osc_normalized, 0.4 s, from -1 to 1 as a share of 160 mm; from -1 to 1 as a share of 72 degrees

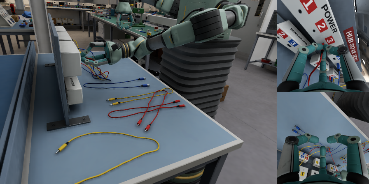R 417 -239 232, 0 0 -100, -12 99 0, 25, tips 0 -21 132, 17 10 132, -18 11 133. L 719 126 178, 99 -9 -14, 14 -1 99, 5, tips 0 7 144, 8 -3 144, -13 -7 145. Base. Camera 828 814 384, -41 -79 -46, -90 43 8

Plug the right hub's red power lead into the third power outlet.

[0.000, 0.002, -0.002, 0.000, 0.000, 0.000, 0.64, 0.000, 0.000, 0.000, 0.000, 0.000, 0.000, 0.000, 0.000, 0.000, -0.001, 0.000, 0.017, 0.000, 0.000, 0.000, 1.00, 0.000, 0.000, 0.000, 0.000, 0.000, 0.000, 0.000, 0.000, 0.000, 0.000, 0.000, 0.000]
